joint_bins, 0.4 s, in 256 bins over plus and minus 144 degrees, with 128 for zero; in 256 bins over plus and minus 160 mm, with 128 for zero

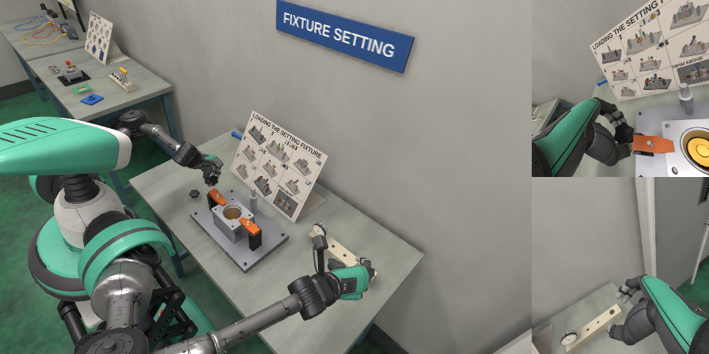R joints 48 129 -56 113 132 -16 43, 437 -526 287, 59 49 -64, 64 -77 1, 44, tips 15 17 124, 24 76 125, 7 77 125, -10 40 66, -21 39 59. L joints 91 28 -80 121 56 -115 110, 422 43 186, 0 0 -100, -88 -47 0, 31, tips 15 -23 124, 24 -69 126, 6 -69 125, -10 -42 56, -22 -42 51. Torso joints 273. Base. Camera 8 -691 963, 50 53 -68, 73 -68 0

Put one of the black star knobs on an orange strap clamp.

128 128 128 128 128 128 128 118 128 128 128 128 128 128 128 128 128 128 128 128 128 128 128 132 124 122 125 131 131 134 42 128 128 128 128 128 128 128 128 128 128 128 128 128 128 128 129 128 128 128
